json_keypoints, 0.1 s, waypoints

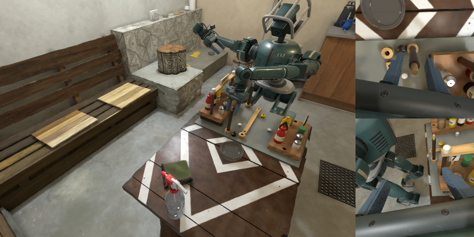R 325 -257 340, -25 79 -57, 95 30 0, 92. L 651 80 176, 20 -1 -98, -8 -100 0, 37. Base. Camera 1406 485 784, -52 -58 -63, -73 68 -3
{"right": {"points": [355.6, -351.6, 408.1, 271.9, -274.3, 340.4, 379.0, -240.3, 340.1]}, "left": {"points": [627.0, 81.0, 293.4, 648.5, 51.1, 175.6, 653.0, 108.2, 175.9]}, "base": [0.0, 0.0, 0.000]}

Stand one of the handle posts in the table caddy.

{"right": {"points": [356.1, -350.9, 407.0, 272.3, -273.4, 339.9, 379.4, -239.6, 339.1]}, "left": {"points": [627.7, 80.5, 266.9, 648.7, 50.8, 149.0, 652.9, 108.0, 149.3]}, "base": [-0.1, 0.2, 0.000]}
